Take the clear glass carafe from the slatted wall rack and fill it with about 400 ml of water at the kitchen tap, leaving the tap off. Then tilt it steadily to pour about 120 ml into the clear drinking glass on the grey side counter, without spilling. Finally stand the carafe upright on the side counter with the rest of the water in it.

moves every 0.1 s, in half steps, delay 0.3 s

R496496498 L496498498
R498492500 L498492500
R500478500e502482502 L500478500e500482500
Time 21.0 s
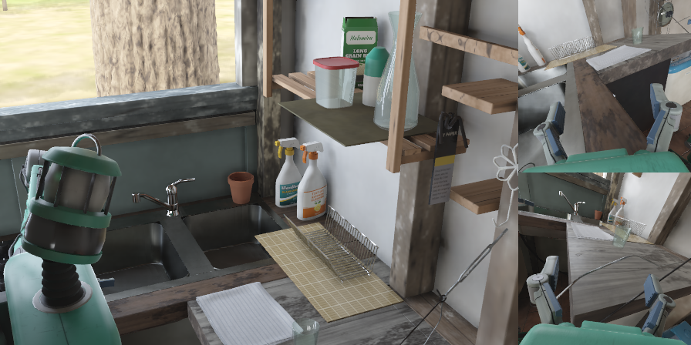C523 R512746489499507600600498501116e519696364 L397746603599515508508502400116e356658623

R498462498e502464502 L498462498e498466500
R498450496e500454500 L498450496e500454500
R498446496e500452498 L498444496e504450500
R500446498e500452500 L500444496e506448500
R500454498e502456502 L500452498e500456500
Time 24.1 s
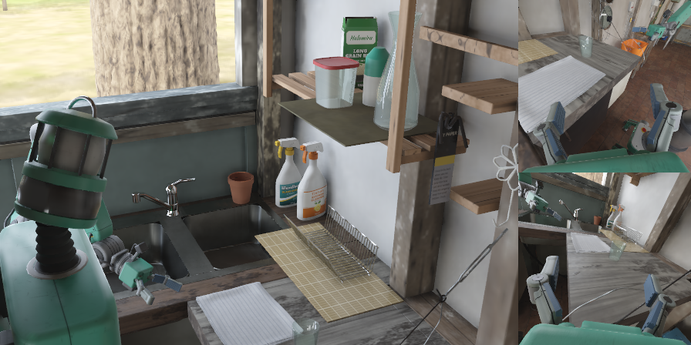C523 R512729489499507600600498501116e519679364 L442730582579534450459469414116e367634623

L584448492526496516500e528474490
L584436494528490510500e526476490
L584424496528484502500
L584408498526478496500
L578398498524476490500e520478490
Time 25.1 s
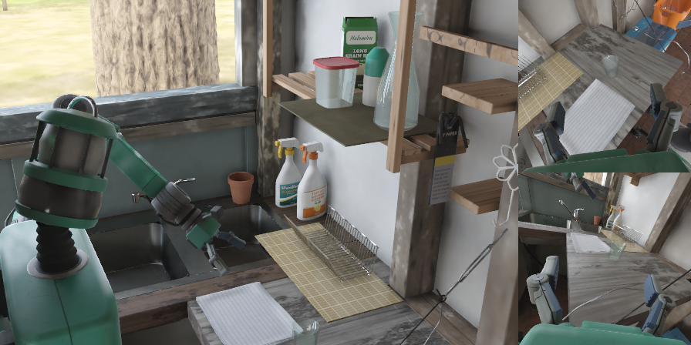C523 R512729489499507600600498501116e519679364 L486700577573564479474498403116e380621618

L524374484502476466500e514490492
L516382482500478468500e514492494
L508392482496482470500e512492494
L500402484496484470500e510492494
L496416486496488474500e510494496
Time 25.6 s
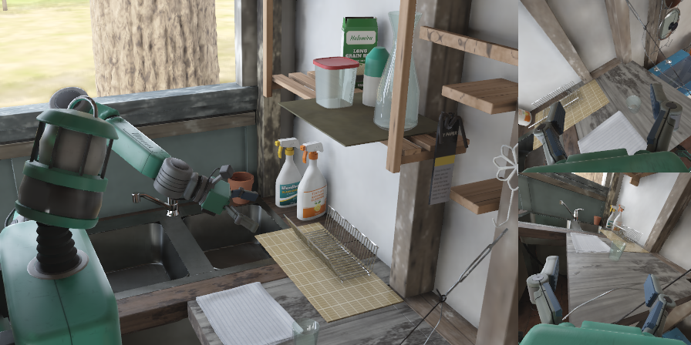C523 R512729489499507600600498501116e519679364 L499666574589545506502510400116e383616615

L494432488496490478500e508496498
L494448490496492484500e508498498
L494464492496496488500e506498498
L496480496e504500500
L496490500
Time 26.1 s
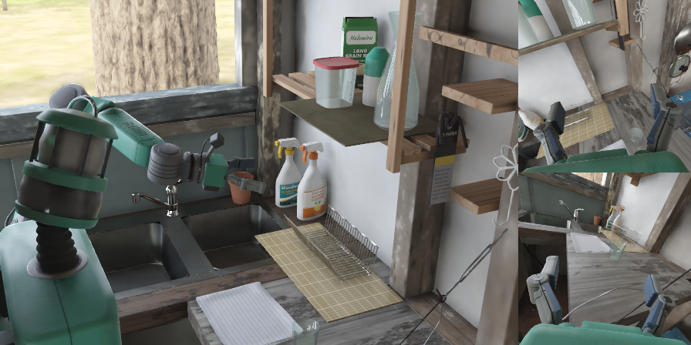C523 R512729489499507600600498501116e519679364 L501640570596521519519504402116e384613613

hold
L496498500
hold
hold
hold
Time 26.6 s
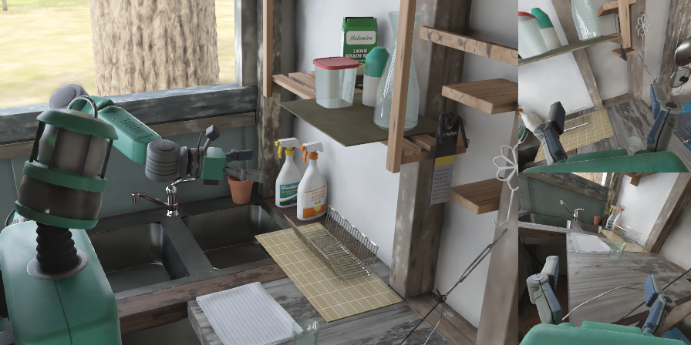C523 R512729489499507600600498501116e519679364 L500633569597514521521500402116e384613613

L496496500
L494496500
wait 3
R490486502498496500500 L500482498
R478474506496494500500 L502462498500498498500
R466460510494490500500 L506442496
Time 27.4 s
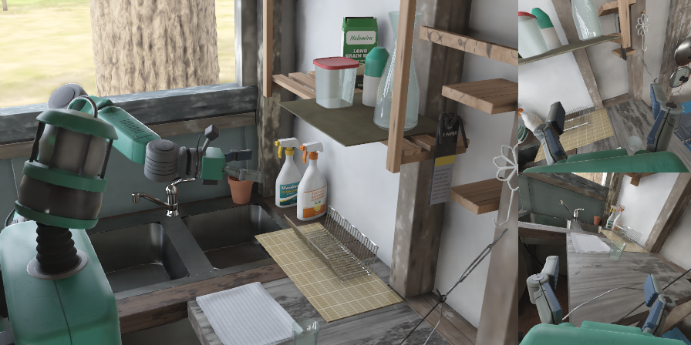C523 R512729489499507600600498501116e519679364 L500633569597514521521500402116e384613613

R458448512492486500500 L508426494
R454442514490484500500 L512410494
R454444514490484500500 L514400496
R462454512492488500500 L514398496
R472468510494490500500 L514396496e514480482
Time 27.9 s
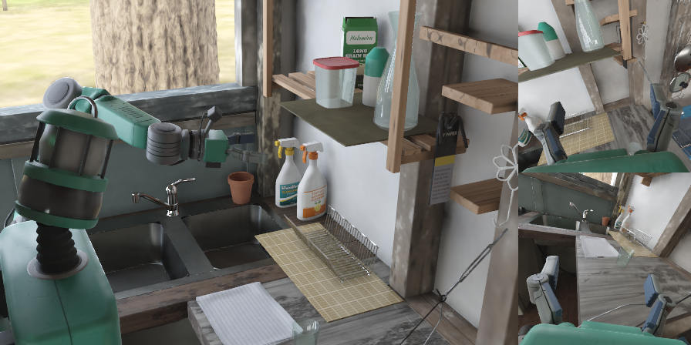C523 R505720491490512599599499510116e520674364 L502620568597514522522500403116e383608609

R484482506 L514396496e522486484
L518400498
L524400498
L532404498
L540420500
